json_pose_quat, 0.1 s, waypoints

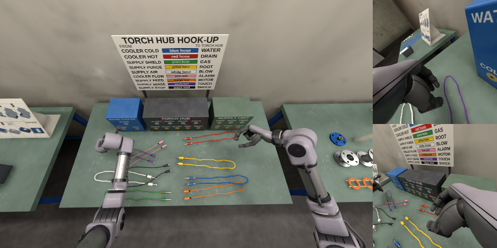R 422 -243 278, -28 63 -72, 95 27 -14, 22, tips 15 29 124, 22 66 125, 5 66 125, -11 40 66, -27 38 60. L 465 447 89, 7 1 -100, -9 -100 -1, 22, tips 15 -28 125, 22 -65 126, 5 -65 125, -11 -40 66, -27 -38 60. Base. Head 0 64. Camera 222 0 874, 44 0 -90, 0 -100 0
{"right": {"position": [0.422, -0.243, 0.278], "rotation": [0.332, -0.581, -0.723, -0.169], "gripper": 0.022, "thumb": [0.015, 0.029, 0.124], "index": [0.022, 0.066, 0.125], "middle": [0.005, 0.066, 0.125], "ring": [-0.011, 0.040, 0.066], "little": [-0.027, 0.038, 0.060]}, "left": {"position": [0.465, 0.447, 0.089], "rotation": [0.006, -0.998, 0.047, -0.037], "gripper": 0.022, "thumb": [0.015, -0.028, 0.125], "index": [0.022, -0.065, 0.126], "middle": [0.005, -0.065, 0.125], "ring": [-0.011, -0.040, 0.066], "little": [-0.027, -0.038, 0.060]}, "base": [0.000, 0.000, 0.000], "head": [-0.001, 1.116]}

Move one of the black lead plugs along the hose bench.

{"right": {"rotation": [0.334, -0.580, -0.723, -0.172], "gripper": 0.021, "thumb": [0.015, 0.028, 0.124], "middle": [0.005, 0.065, 0.125], "ring": [-0.011, 0.040, 0.065], "little": [-0.027, 0.038, 0.059]}, "left": {"position": [0.464, 0.447, 0.089], "rotation": [0.006, -0.998, 0.048, -0.038], "index": [0.022, -0.065, 0.125]}, "base": [-0.015, 0.008, -0.043], "head": [-0.005, 1.122]}
